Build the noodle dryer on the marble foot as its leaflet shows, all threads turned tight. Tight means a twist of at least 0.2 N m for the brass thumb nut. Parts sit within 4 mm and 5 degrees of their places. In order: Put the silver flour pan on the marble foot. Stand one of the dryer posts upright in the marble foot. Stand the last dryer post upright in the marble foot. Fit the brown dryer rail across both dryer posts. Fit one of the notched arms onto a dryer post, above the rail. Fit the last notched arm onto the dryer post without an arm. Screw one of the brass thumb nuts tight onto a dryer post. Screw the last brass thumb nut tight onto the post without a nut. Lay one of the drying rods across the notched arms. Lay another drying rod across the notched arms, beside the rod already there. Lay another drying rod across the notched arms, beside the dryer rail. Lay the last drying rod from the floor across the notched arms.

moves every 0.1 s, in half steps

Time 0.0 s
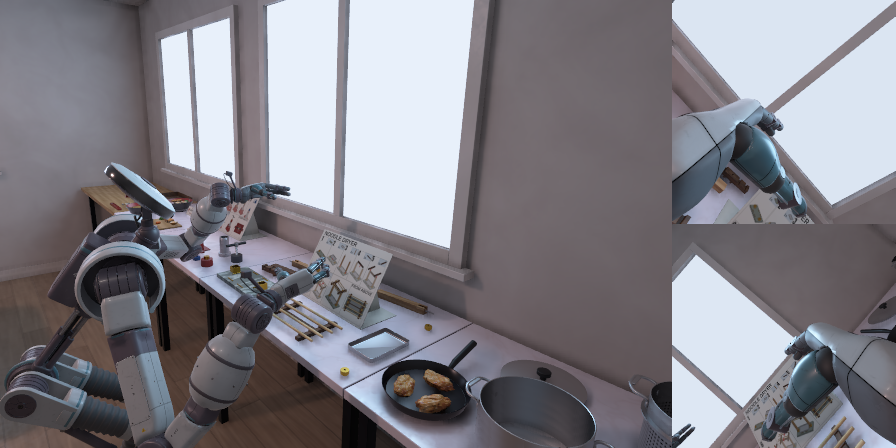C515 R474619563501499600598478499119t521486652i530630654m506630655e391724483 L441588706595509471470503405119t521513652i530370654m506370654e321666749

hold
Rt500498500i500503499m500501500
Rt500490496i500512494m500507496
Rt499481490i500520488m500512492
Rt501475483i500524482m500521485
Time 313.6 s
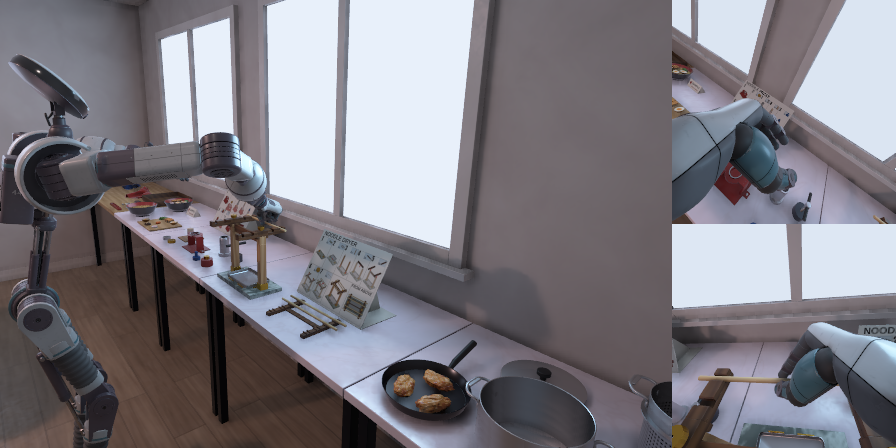C515 R423625719469581550587503550000t522543653i525570656m509556578e414535573 L310586790582557492490500400047t521476653i530409655m506409654e150548745

Rt500499500i500500499
R500498500i500501499
R500488500t500495499i499505499m500500501
R502472500t500491500i498511499m500500502
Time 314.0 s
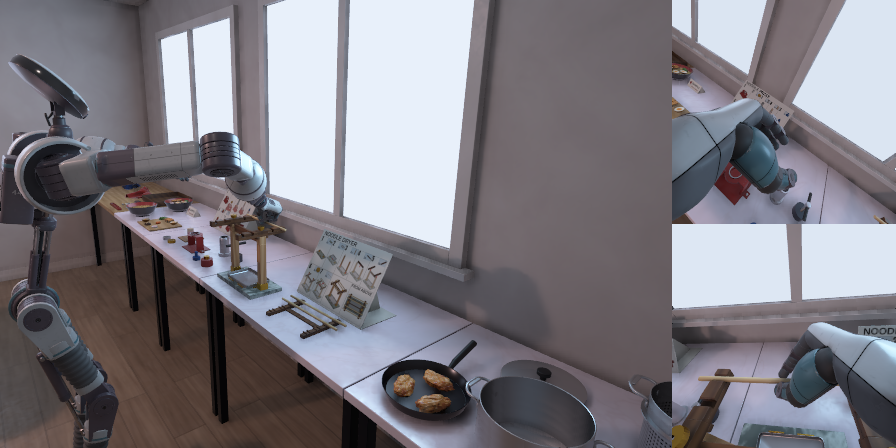C515 R423624719469581550587503550002t522541653i525572655m509556578e413535572 L310586790582557492490500400047t521476653i530409655m506409654e150548745

R512454499500502500500m500499509
R527444493500504500500t500496500i499505500m500499506e494472484
R549442483500506500500t500501500m500499509e495480474
R569452471498506500500m500500507e497486466
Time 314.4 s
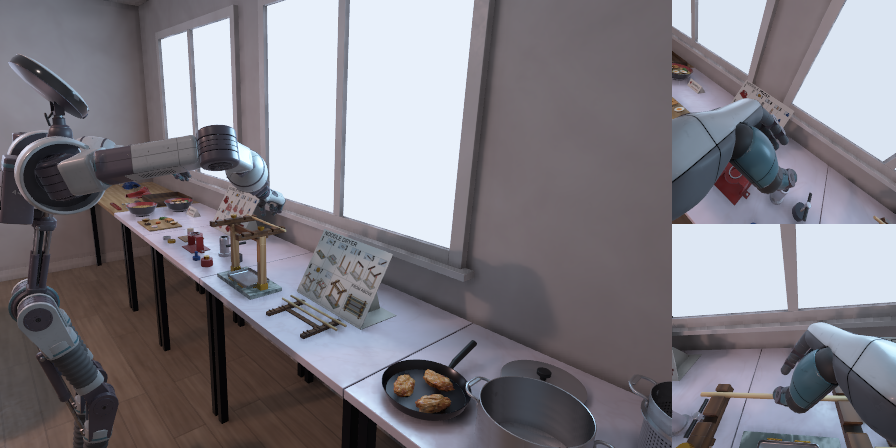C515 R428613718470581551588503548013t522535653i523581655m509554586e412529569 L310586790582557492490500400047t521476653i530409655m506409654e150548745

R584468457500506502500m500500507e499508456
R591488442500504502500m500500503e501518448
R591504430500504500500m500500502e498518444
R589516423500504500500e496514444
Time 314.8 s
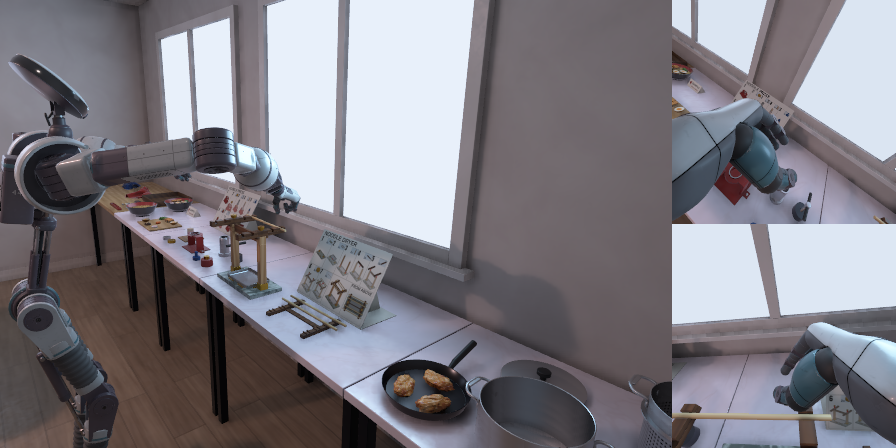C515 R446610707471581551589504545011t522536653i523580654m509554592e412531560 L310586790582557492490500401047t521476653i530409655m506409654e150548745

R580522419e496518444
R574534414e496526444
R567540413e496536444
R563542411e494538442
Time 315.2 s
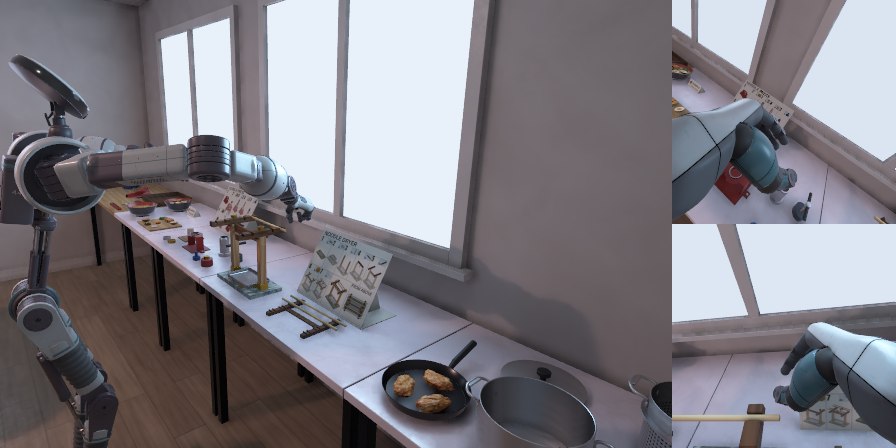C515 R461616690471581552590504544011t522536653i523580654m509554593e411536548 L310586790582557492490500400047t521476653i530409655m506409654e150548745

R559552407e492544443
R555554408e490548443
R549554409502498500500e488550445
R543562409
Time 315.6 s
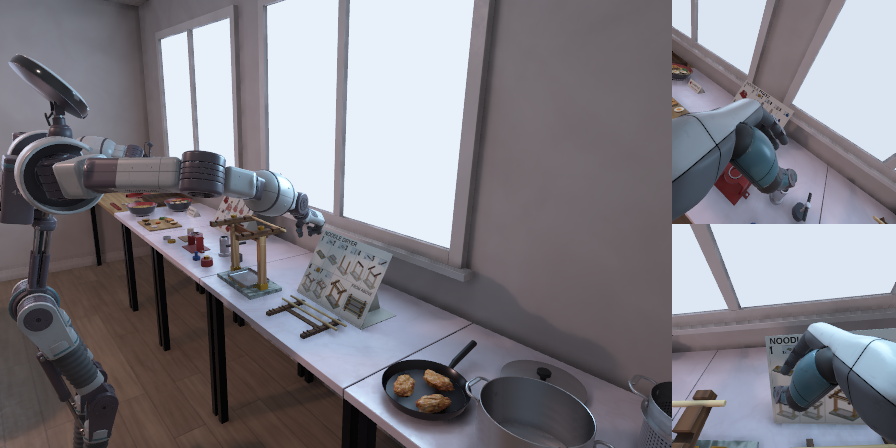C515 R472626671471581552590504544011t522536653i523580654m509554593e409546537 L310586790582557492490500400047t521476653i530409655m506409654e150548745

R539566408500498500500
R535568408500498500500
R529570409500496500500
R525574411
